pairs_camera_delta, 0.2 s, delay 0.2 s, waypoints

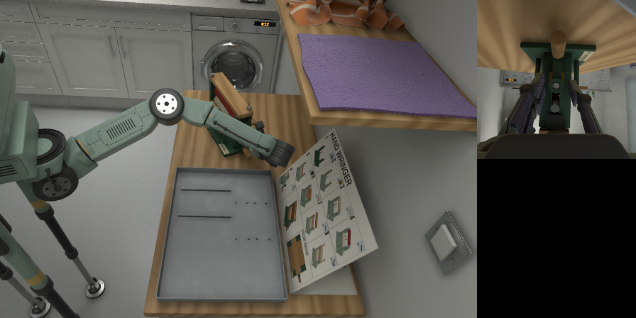R 35 -73 1190, -38 -23 90, -91 29 -31, 41. Base. Camera 890, 7 -70 -71

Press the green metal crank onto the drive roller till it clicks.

position x=+0 y=+0 z=+0 rotation rx=-0.1 ry=-0.5 rz=+0.0 grip=+4 | base forward=+0 left=+0 turn_left=+0.0
